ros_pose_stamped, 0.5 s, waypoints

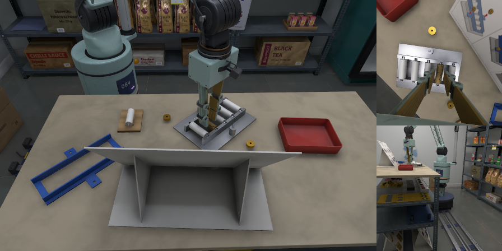R 718 -185 916, 0 0 -100, -22 -98 0, 31. Base. Camera 997 -743 1495, -38 59 -71, 84 55 1
pose: {position: {x: 0.7181, y: -0.1850, z: 0.9156}, orientation: {x: 0.994, y: -0.110, z: -0.001, w: 0.000}}
gripper: {position: 0.0308}
base: {forward: 0.0000, left: 0.0000, turn_left: 0.000}

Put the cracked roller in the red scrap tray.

pose: {position: {x: 0.7180, y: -0.1853, z: 0.9014}, orientation: {x: 0.994, y: -0.107, z: -0.002, w: 0.003}}
base: {forward: 0.0002, left: 0.0001, turn_left: -0.001}
